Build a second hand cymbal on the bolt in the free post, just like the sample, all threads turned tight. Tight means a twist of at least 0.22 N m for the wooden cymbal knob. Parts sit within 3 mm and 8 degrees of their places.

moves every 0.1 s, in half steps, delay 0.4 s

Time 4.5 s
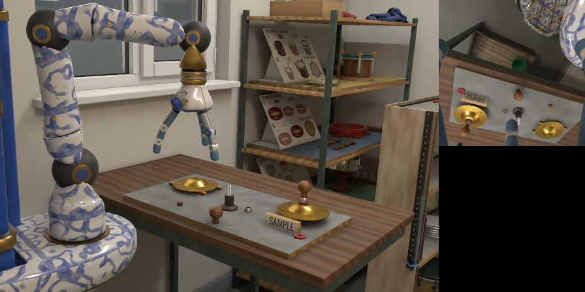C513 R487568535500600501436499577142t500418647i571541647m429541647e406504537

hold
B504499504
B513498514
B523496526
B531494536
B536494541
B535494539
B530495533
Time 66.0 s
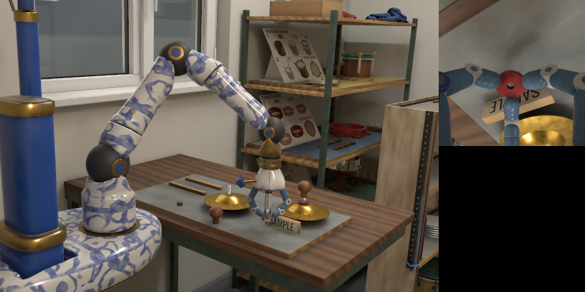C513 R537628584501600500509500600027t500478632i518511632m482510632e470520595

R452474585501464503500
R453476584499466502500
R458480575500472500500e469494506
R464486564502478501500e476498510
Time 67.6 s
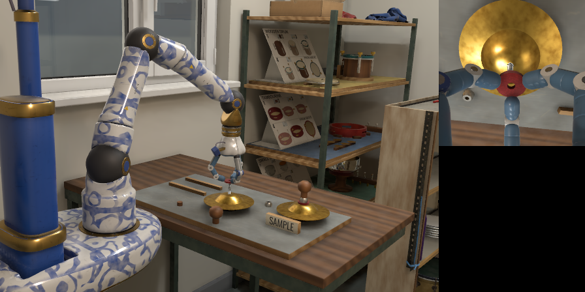C513 R512617627500600500452500588027t500478632i519511632m482511632e448512598

R500510500
R500498500
hold
hold
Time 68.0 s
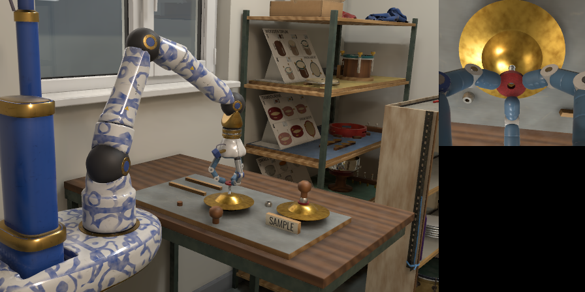C513 R512618627500600500452500588027t500478632i519511632m482511632e449513598

hold
Ri495498498m504497498
hold
hold
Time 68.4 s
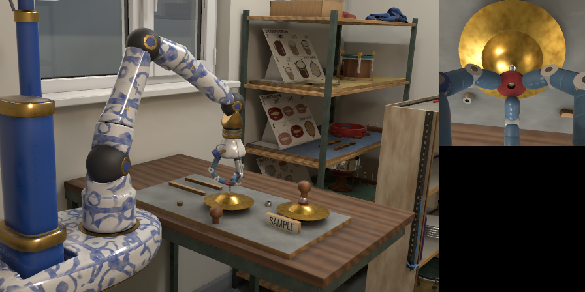C513 R512618627500600500452500588027t500478632i519511632m482511633e449513598

R498498499
hold
R498502499
R500508500
R500510500
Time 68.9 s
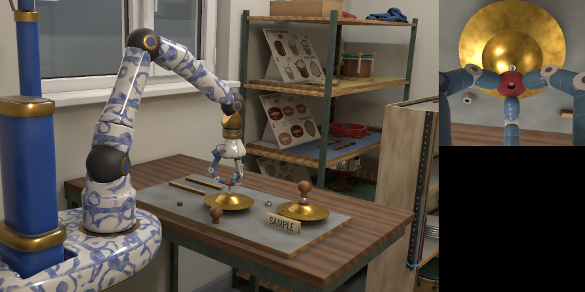C513 R512618627500600500452500588027t500478632i518511633m482510633e449513598

R500510500
R500508500
R500508500
R500510500
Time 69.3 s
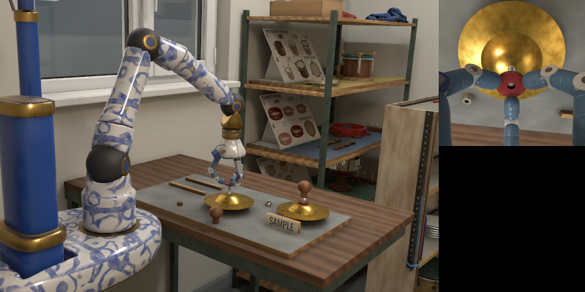C513 R512619627500600500452500588027t500478632i518511633m482510633e449513598

R500510500
R500510500
R500510500
R500510500
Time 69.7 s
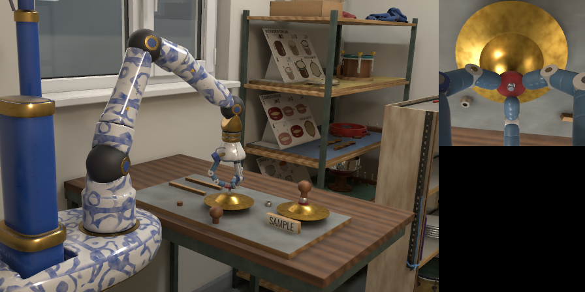C513 R512621627500600500452500588027t500478632i518511633m482510633e450513599

R500510500
R500508500t500502499m505498496
R500508500
R500508500
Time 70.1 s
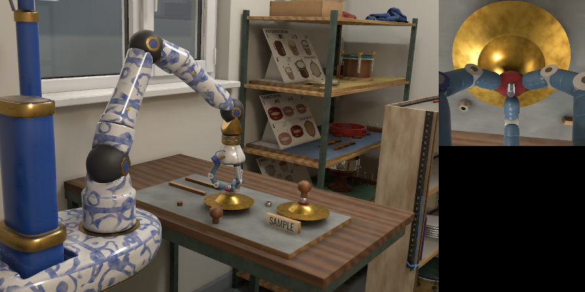C513 R512623627500600500452500588027t500478632i518511633m482510633e451514600

R500506500
hold
hold
Rt500502500i497498498m504498498
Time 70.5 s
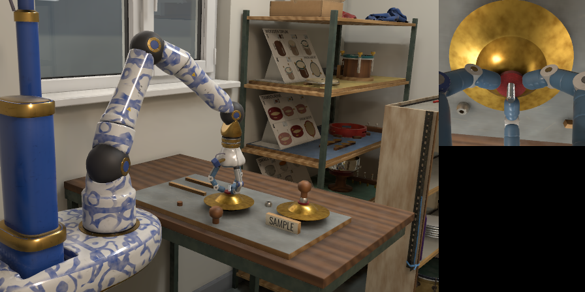C513 R512625627500600500452500588027t500478632i518511633m482511632e451515601

Rt500501500i499499499m501499499
Rt500499500i501500500m499500500
Rt500498500i501501500m499501500
Rt500497500i502501500m498501500
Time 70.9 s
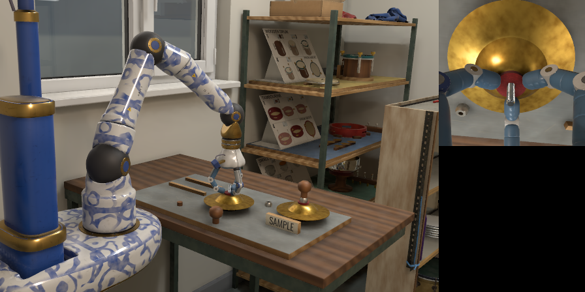C513 R512626627500600500452500588027t500478632i518511633m482511632e452515602

Rt500497500i503502500m497502500
Ri504502500m497502500
hold
hold
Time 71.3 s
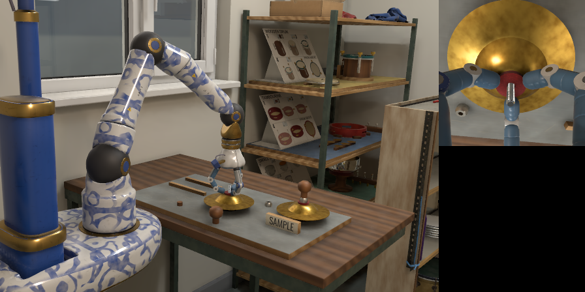C513 R512626627500600500452500588029t500477632i519511633m481511632e452515602

Rt500499501m499501501
hold
hold
hold
R501482498498504499500t500498500i502501500m497501500
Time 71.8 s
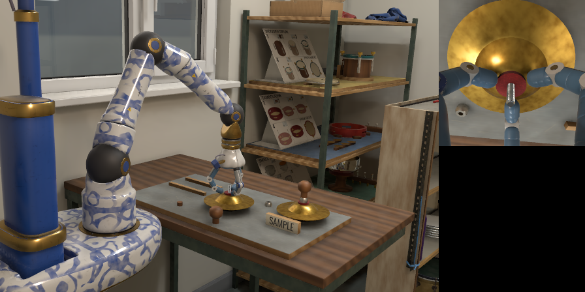C513 R512626627500600500452500588037t500474633i523513633m478513632e452515602

R504464500498508499500
R512456502499512502500
R526458508499518502500
R541472512500520500500
R556490515500522500500
R572508520500528500500
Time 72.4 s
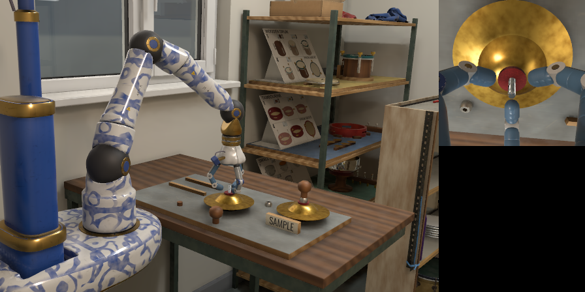C513 R512623627501600499455501589041t500472633i524514633m476514633e450514600

R581520523500530500500e552552550
R582528521501530498500e556558548
R577530518501530498500
R563524515501522498500
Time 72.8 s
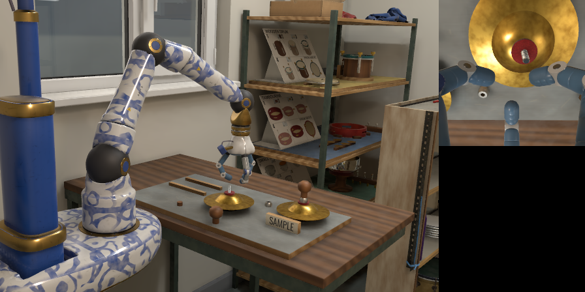C513 R521616629500600499469501595042t500471633i525514633m475514633e454516603

R544518511501512498500
R522510506
hold
hold
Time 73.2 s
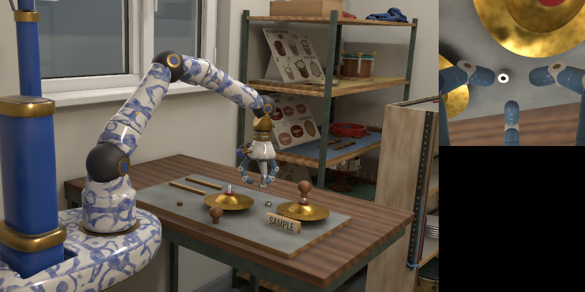C513 R538622634499600499491501600042t500471633i525514633m475514633e466529613

hold
R500516500
R503536499501500498500
R503552499503500499500
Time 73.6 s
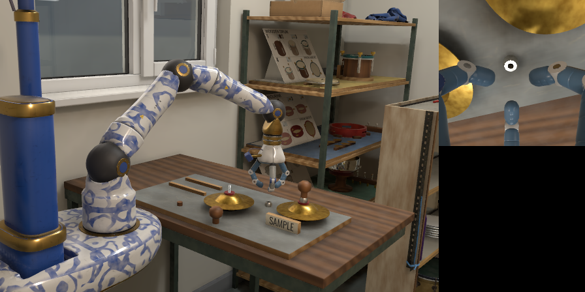C513 R544624636499600499497501600042t500471633i525514633m475514633e471534615

R500556500
R500546500
R500528500501500498500
R500514500
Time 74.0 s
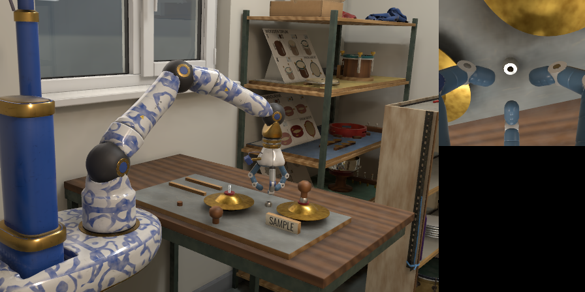C513 R544628636500600499497501600042t500471633i525514633m475514633e472535615

R500504500
hold
hold
hold
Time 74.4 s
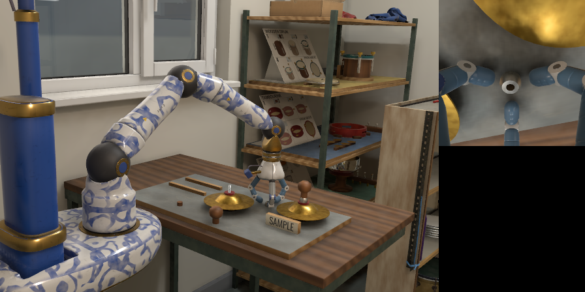C513 R544638636500600500497500600042t500471633i525514633m475514633e475538617

Rt500504500i497499500m503499500
Rt500506500i496498500m505497500
Rt500506500i496498500
Ri496497500m505497500
Rt500503500i496497500m505497500
Ri496497500m505497500
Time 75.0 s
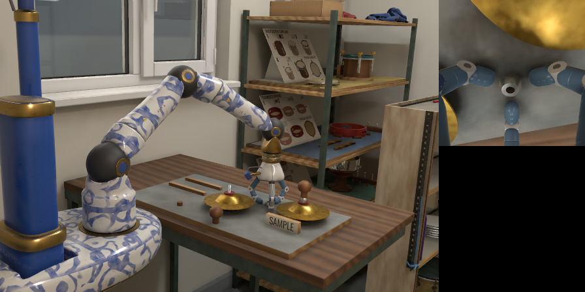C513 R544638636500600500497500600041t500472633i525514633m475514633e475538617

Rt500503500i495498500m505497500
Rt500503500i495498500m505497500
Rt500504500i495498500m505497500
Rt500500499i499499499m501499499
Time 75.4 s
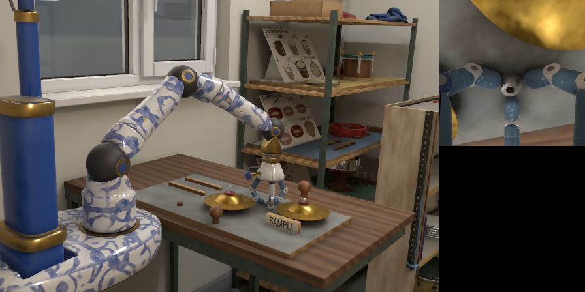C513 R544638636500600500497500600028t500478633i520511633m481511633e475538617

Rt500502498i496497497m504498497
Rt500505496i493496494m507496494
Rt500507496i491495494m509495493
Rt500506496
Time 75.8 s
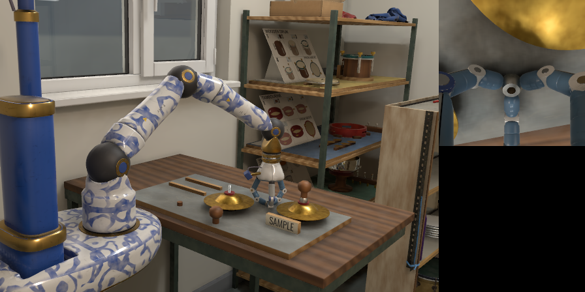C513 R544638636500600500497500600020t500481633i515509633m486508634e475538617

Rm508495495
hold
hold
R498484499500498500500t500505497
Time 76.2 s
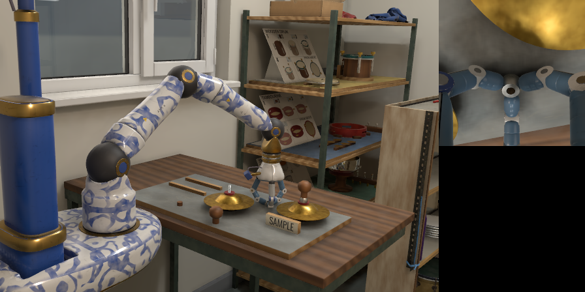C513 R544638636500600500497500600018t500481632i515509632m487508632e475538617

R497468498500496500500e488486498
R488452498500488500500e479474493
R475440495500480500500e470462483
R457440487499476502500
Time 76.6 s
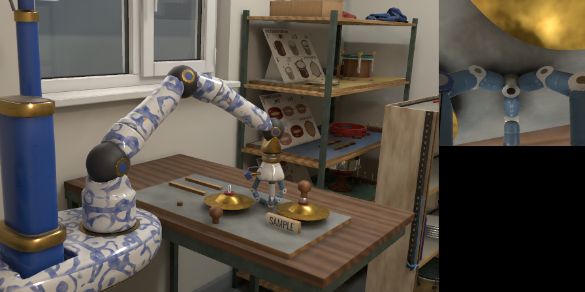C513 R544638636500600500497500600018t500482632i515509632m487508632e475538617

R441446483499472502500
R422454479500468500500
R408460476497466501500
R410468477497468501500
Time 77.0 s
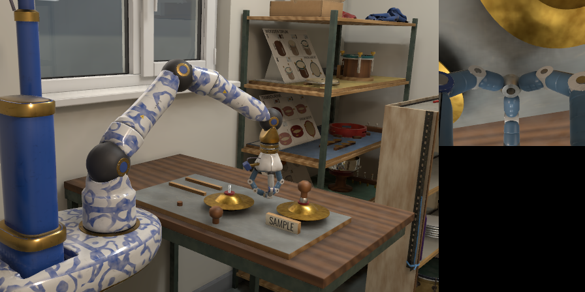C513 R542629635501600501488499599018t500482632i515509632m487507632e470533614

R422478479499474502500
R443492484499482502500
R464502491
R483504497
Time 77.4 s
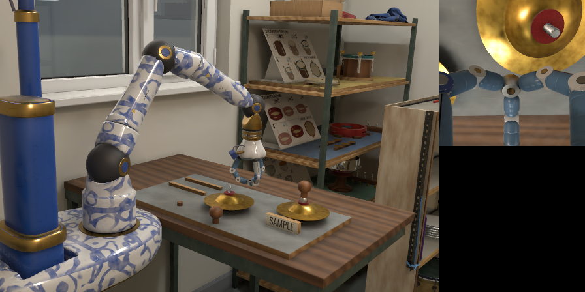C513 R525619630501600501465500594018t500481632i515509632m487507632e457519605

hold
R499500497499500502500
hold
hold
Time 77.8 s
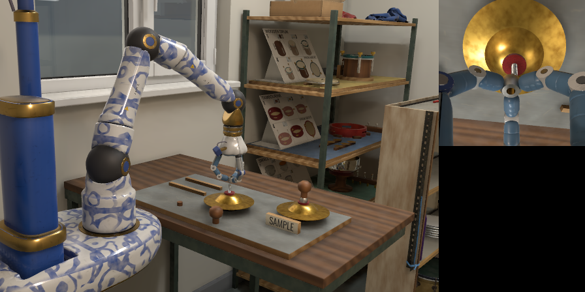C513 R512616627501600501453500588018t500481632i515509632m487507632e449512597

hold
R501500503
R501506503498498499500
R501510503
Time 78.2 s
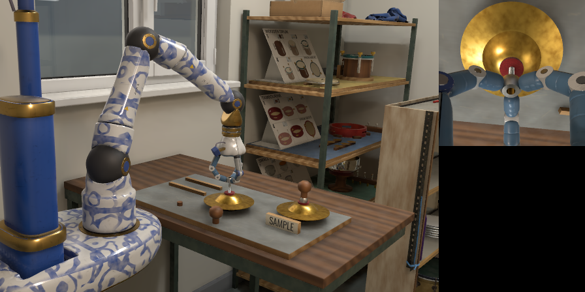C513 R512617627500600500453500588018t500481632i515509632m487507632e449512597

R501510503i492494495
R500508500
R500510500
R500510500
R500510500
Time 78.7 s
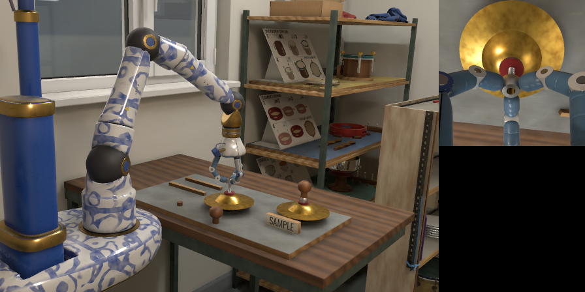C513 R512617627500600500452501588018t500481632i515509632m487507632e449512598

R498508499
R500510500
R500510500e500506512
R500508500
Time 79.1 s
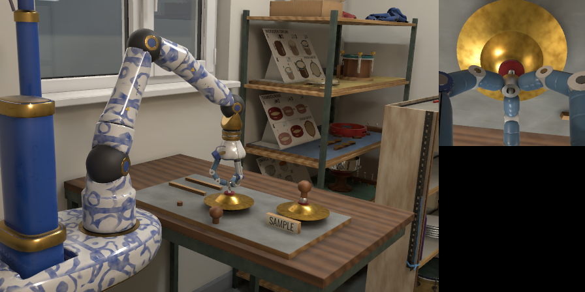C513 R512620627500600499452501588018t500481632i515508632m487507632e450513599

R500508500
R501510498
R500510500
R500506500
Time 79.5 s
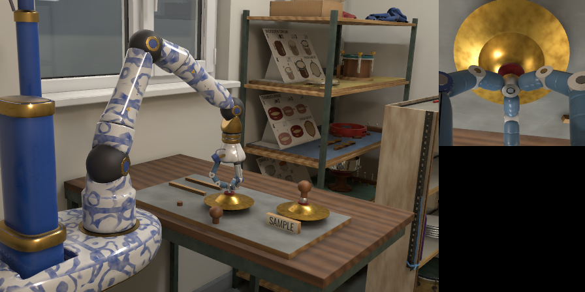C513 R512622627500600499452501588018t500481632i515508632m487507632e450514600

R500502500
hold
hold
R500500500t500504498i494496495m505496496
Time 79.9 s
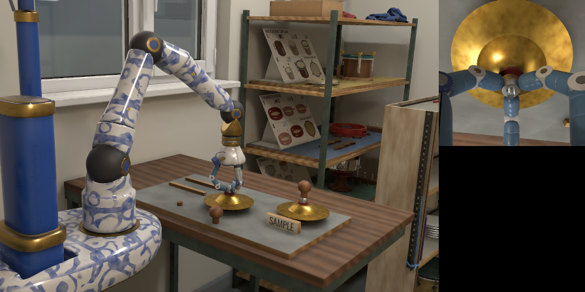C513 R512624627500600499452501588018t500481632i515508632m487507632e451515601

Rt500501500i498498499m502499499
Rt500499500i501500500m499500500
Rt500499500i501501500m499501500
Rt500498499i502501500m498501500
Ri502501500m498501500
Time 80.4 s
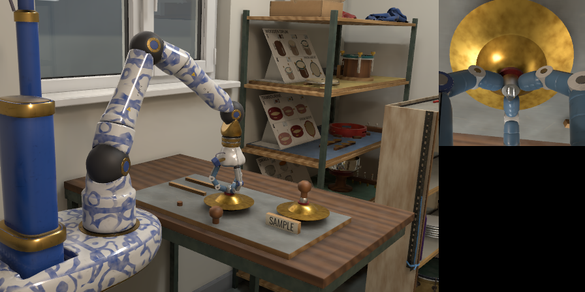C513 R512625627500600499452501588018t500481632i515508632m487507632e451515602

Rt500498500
Rt500500501i502501500m497502500
Ri501501500
Rt500501500
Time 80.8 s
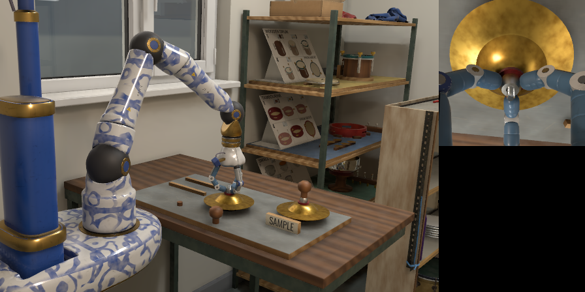C513 R512625627500600499452501588022t500479632i517509632m485508632e451515602

hold
hold
R499482497500494500500t500495500i505503500m495503500
R498462492500488500500t500489501i509506500m490506500
R493456480502478501500t500487505i513508506m487508506
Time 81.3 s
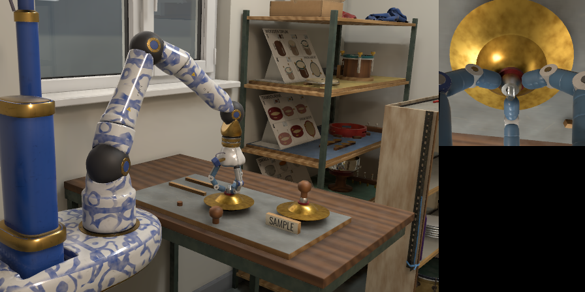C513 R512625627500600499452501588027t500478633i518510633m482510632e451515602

R489460466499468502500t500490505
R484470454499466502500
R481480448500466500500
R483488445500464500500
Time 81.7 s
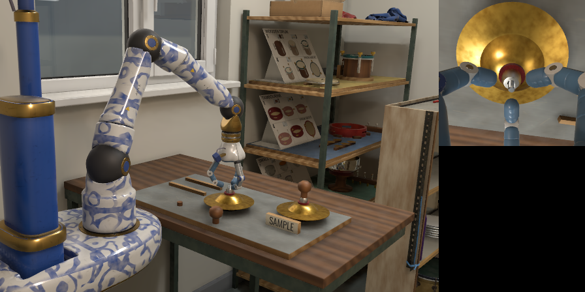C513 R512620626501600500446500584041t500471633i524514633m476514633e450513599

R483494445499464502500
R480500445499466502500
R480502445499466502500t500499501
R480504445499466502500
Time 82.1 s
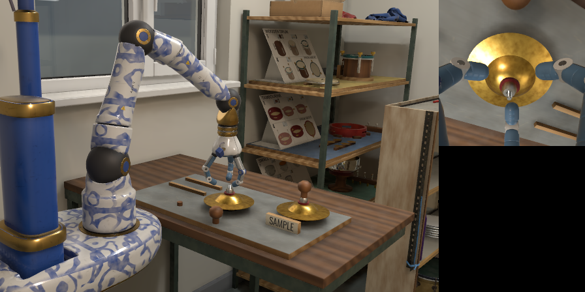C513 R508614616500600500426500567058t500464638i532518639m468518638e447508587

R482508446498468499500
R485514457498476499500
R489518471499486502500
R496512486
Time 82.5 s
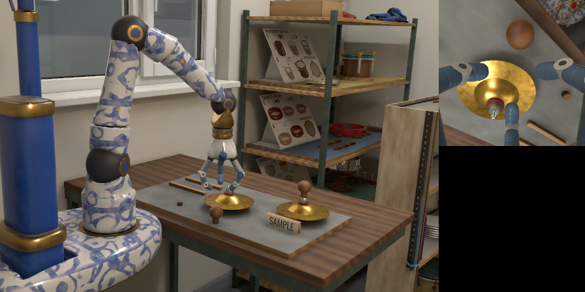C513 R505614605500600501413499549058t500464638i532519639m468518638e444505577

hold
hold
hold
R501520503498496499500
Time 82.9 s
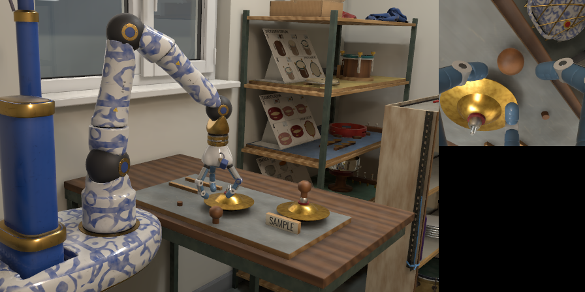C513 R501617595499600500405499531058t500463639i532519639m468518638e442504571

R500540504498494499500
R500554504500492500500
R498560503501488498500
R499550502501490498500
R500530500e515510527
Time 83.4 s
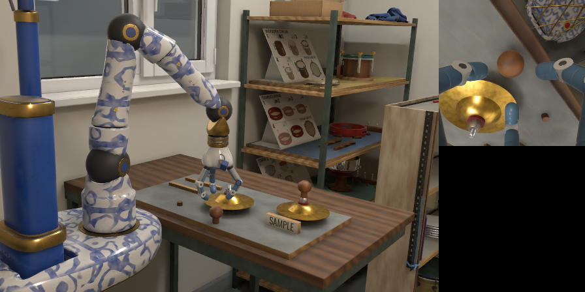C513 R501619595499600500405500530058t500463639i532519639m468518638e443504573

R499514497
hold
R500500500
hold
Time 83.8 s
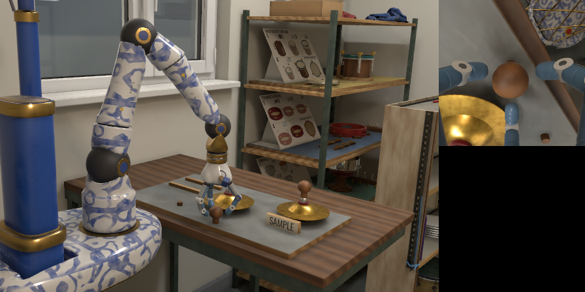C513 R501630596500600499403500524058t500463639i532519639m468519638e449507582

Rt500502498i498499497m502499497
Rt500505494i496497494m504497494
Rt500505494m504497495
Ri496498497m504498497
Ri496498499m504498499
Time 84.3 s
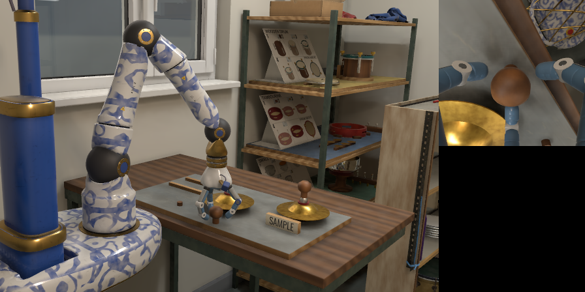C513 R501633596500600500403500523058t500463639i532519638m468518638e450508584

Rt500501500i496498500m504498500
Rt500502500i495497500m504497500
Rt500503500i496497500m504498500
Rt500503500i495497500m505497500
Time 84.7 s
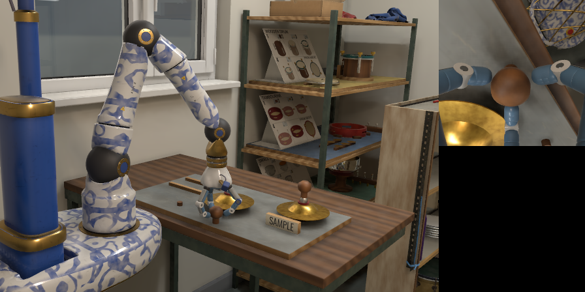C513 R501633596500600500403500523047t500468633i527516633m473515633e450508584

Rt500498500i499500499m501500499
Rt500500499i496498498m503498498
Rt500503498i494497496m506497496
Rt500506498i493496496m507496496
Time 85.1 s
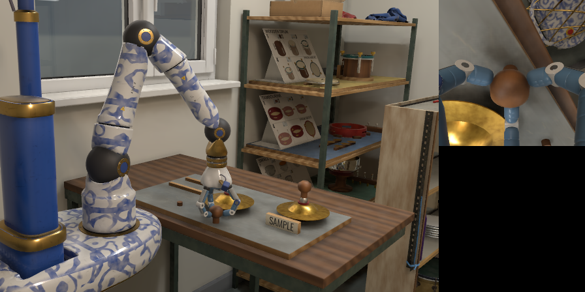C513 R501633596500600500403500523039t500470633i523513633m477513633e450508584

hold
hold
R501488503
R502474508
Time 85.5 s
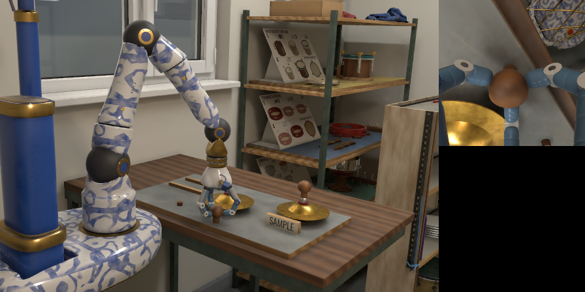C513 R501633596500600500403500523037t500469632i521512632m479512632e450508584

R507464520500498500500
R512456536
R518450558500498500500
R521450572500498500500
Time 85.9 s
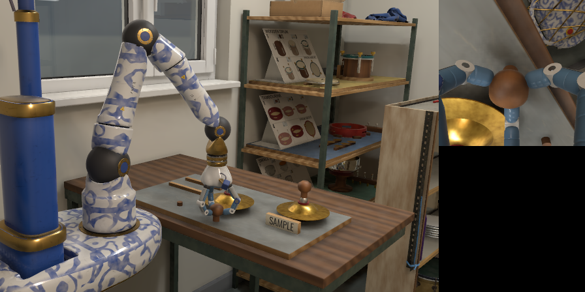C513 R501631596500600500403500523037t500470632i521512632m479512632e449507584

R526454577500496500500m505496497
R525456578
R522464570
R519474556502498501500
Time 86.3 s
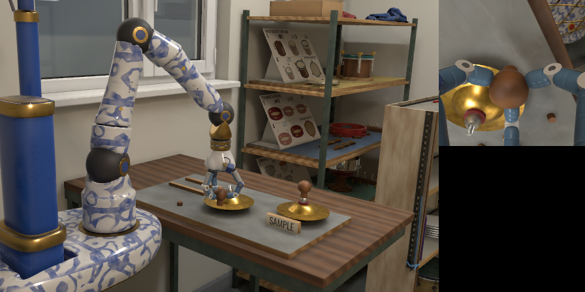C513 R504621606500600500402500522037t500470632i521512632m479512632e446506582

R514488540
R509498526
R503502511
Ri495496498m505496498
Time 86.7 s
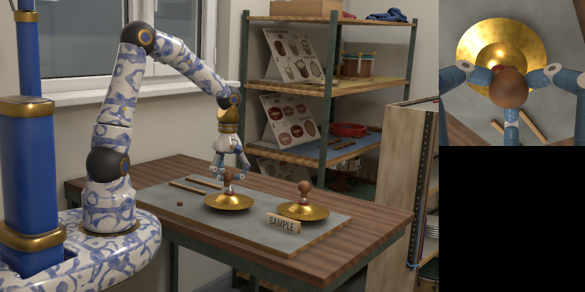C513 R509612622500600500402500520037t500470633i521512632m479512632e447508588

hold
R500500500
hold
R502502501
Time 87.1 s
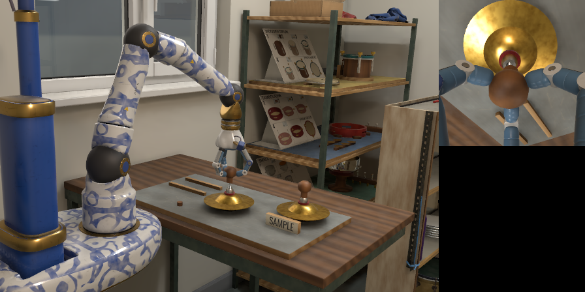C513 R511612627500600500402500519037t500470633i521512632m479512632e449510592

R503504502
R502508501
R500510500
R500510500
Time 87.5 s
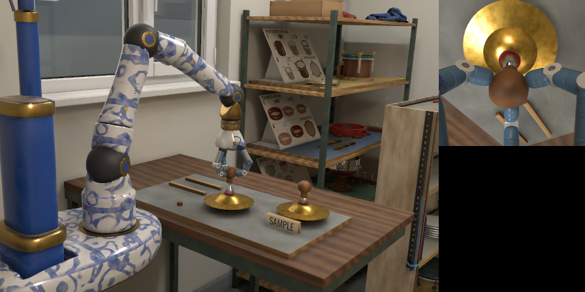C513 R511612627500600500402500519037t500470633i521512632m479512632e449510591

R500508500
R500506500
R500506500
hold
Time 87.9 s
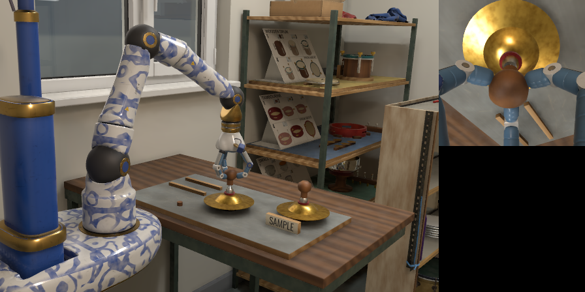C513 R511614627500600500402500519037t500470633i521512632m479512632e450510592

hold
R500500500
hold
hold
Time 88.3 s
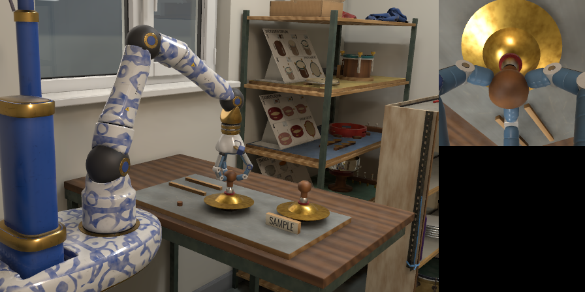C513 R511615627500600500402500519036t500470632i521512632m479511632e450511593

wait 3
R502500501498530499500t500505497i495495497m505496498
R502500501498562499500t500506497i494494496m506495497
R502500501500588500500
R502500501500606500500i493495496m505495497
R502500501500612500500e488508525
R502500501500614500500
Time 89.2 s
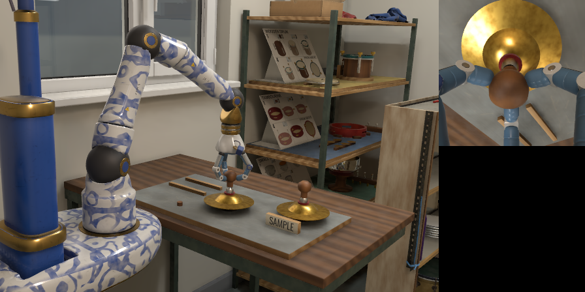C513 R511615627500600500403500522036t500470632i521512632m479511632e450511594

R502500501500614500500
R503500499500614500500e483512530
R503500499500612500500
R501500498498616499500
